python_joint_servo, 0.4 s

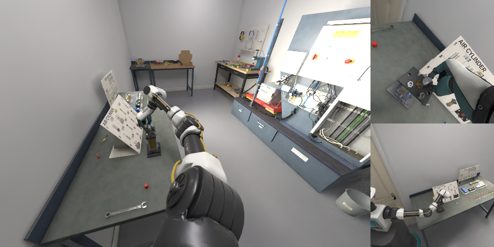R joints 34 67 61 89 -94 -64, 412 -617 1039, 1 0 -100, 73 69 1, 0, tips 6 37 124, 25 51 125, 6 45 70, -10 42 62, -21 40 57. Torso joints 391. Base. Head -74 35. Camera 22 -92 1510, 21 -79 -58, -96 -27 1
arm.servo_j([0.591, 1.167, 1.071, 1.558, -1.635, -1.121])
arm.gripper.move(0.000)
arm.move_thumb(0.006, 0.037, 0.124)
arm.move_index(0.025, 0.051, 0.125)
arm.move_middle(0.006, 0.045, 0.070)
arm.move_ring(-0.010, 0.042, 0.062)
arm.move_little(-0.021, 0.040, 0.057)
torso.move(0.391)
base.move(0.000, 0.000, 0.000)
head.move(-1.300, 0.608)

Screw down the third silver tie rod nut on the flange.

arm.servo_j([0.591, 1.166, 1.072, 1.558, -1.635, -1.120])
arm.move_thumb(0.017, 0.045, 0.121)
arm.move_index(0.021, 0.043, 0.123)
arm.move_little(-0.022, 0.040, 0.056)
head.move(-1.299, 0.608)
